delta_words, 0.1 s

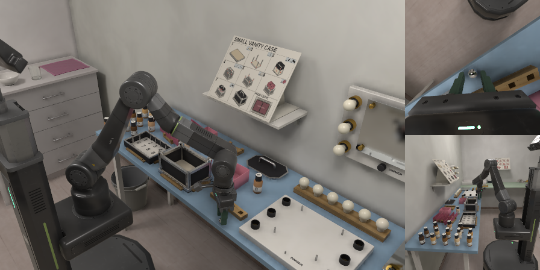R 71 883 946, 0 100 0, -22 0 98, 38. Base. Camera 908, 0 50 87, 100 0 0

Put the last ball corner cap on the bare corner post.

R down 12 tipaway 0 B500500500
